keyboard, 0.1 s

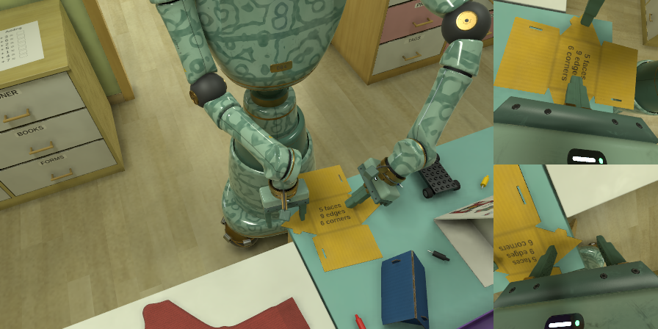R 37 904 501, 4 99 -11, -98 1 -21, 76. L 209 900 540, -60 79 -13, -22 -1 98, 0. Base. Camera 1676, -6 80 60, 100 7 0

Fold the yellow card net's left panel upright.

R> d5 f4 w1 k1 l4 L> a2 f5
